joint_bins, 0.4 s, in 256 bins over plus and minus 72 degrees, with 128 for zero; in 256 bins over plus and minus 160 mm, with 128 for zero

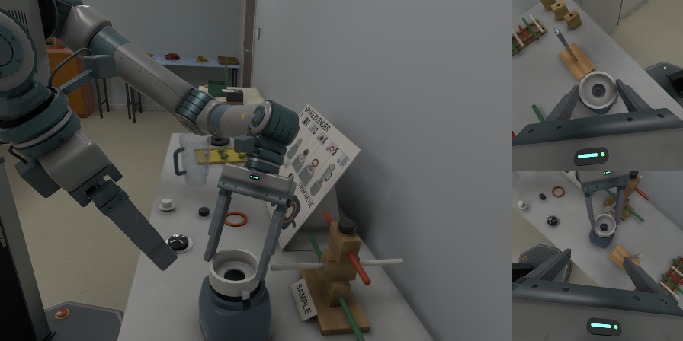R joints 121 64 -133 132 -98 43 17, 513 -251 283, 29 37 -88, 78 -63 0, 128. L joints 56 4 -55 73 -108 85 -50, 625 -141 159, -14 -52 -84, -97 25 1, 89. Torso joints 782. Base. Camera 709 -596 550, -12 90 -42, 99 15 6

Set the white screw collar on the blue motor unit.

128 128 128 128 128 128 128 255 128 128 128 128 128 128 128 157 128 128 128 128
